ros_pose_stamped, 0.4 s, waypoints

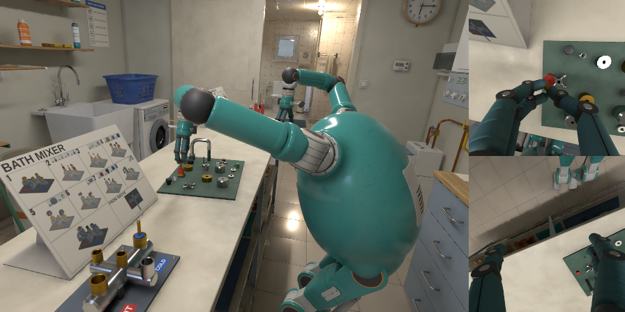R 345 -239 201, 0 -1 -100, 4 100 -1, 126, tips 0 -75 146, 12 74 147, -12 74 147. L 527 258 135, 1 13 -99, 43 -90 -12, 0, tips 0 8 145, 12 -9 147, -12 -5 145. Base. Camera -169 1000 501, 51 -80 -33, -84 -55 5
right_pose: {position: {x: 0.3446, y: -0.2386, z: 0.2013}, orientation: {x: 0.018, y: 1.000, z: -0.005, w: 0.001}}
right_gripper: {position: 0.1261}
right_thumb: {thumb_x: 0.0000, thumb_y: -0.0749, thumb_z: 0.1456}
right_index: {index_x: 0.0115, index_y: 0.0736, index_z: 0.1467}
right_middle: {middle_x: -0.0115, middle_y: 0.0736, middle_z: 0.1467}
left_pose: {position: {x: 0.5269, y: 0.2580, z: 0.1347}, orientation: {x: -0.973, y: -0.219, z: -0.018, w: 0.064}}
left_gripper: {position: 0.0000}
left_thumb: {thumb_x: 0.0000, thumb_y: 0.0079, thumb_z: 0.1447}
left_index: {index_x: 0.0115, index_y: -0.0095, index_z: 0.1467}
left_middle: {middle_x: -0.0115, middle_y: -0.0052, middle_z: 0.1451}
base: {forward: 0.0000, left: 0.0000, turn_left: 0.000}

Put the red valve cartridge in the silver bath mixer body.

right_pose: {position: {x: 0.3448, y: -0.2386, z: 0.2012}, orientation: {x: 0.018, y: 1.000, z: -0.006, w: 0.001}}
left_pose: {position: {x: 0.4839, y: 0.4148, z: 0.1540}, orientation: {x: -0.901, y: -0.428, z: -0.002, w: 0.070}}
left_thumb: {thumb_x: 0.0000, thumb_y: 0.0033, thumb_z: 0.1432}
left_index: {index_x: 0.0115, index_y: -0.0042, index_z: 0.1446}
left_middle: {middle_x: -0.0115, middle_y: -0.0057, middle_z: 0.1444}
base: {forward: -0.0001, left: -0.0003, turn_left: 0.000}
